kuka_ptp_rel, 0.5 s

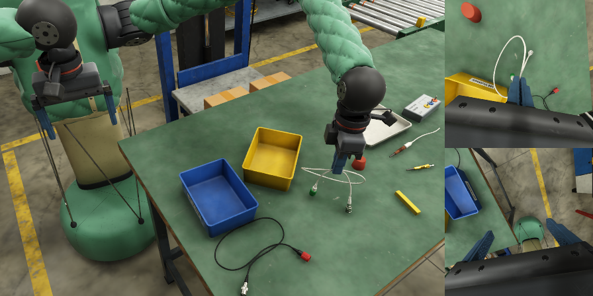R joints 110 28 -86 109 -69 96 -97, 641 31 259, 0 0 -100, 0 -100 0, 110. L joints -48 128 36 84 117 -73 77, 849 545 122, 4 -2 -100, 87 -49 5, 2. Torso joints 533. Camera 1247 74 680, -68 30 -67, 40 92 0

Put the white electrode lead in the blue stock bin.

L: PTP_REL {A1 3.87, A2 -2.19, A3 4.44, A4 3.35, A5 1.94, A6 -1.75, A7 -13.15}
L: GRIP(0.1)
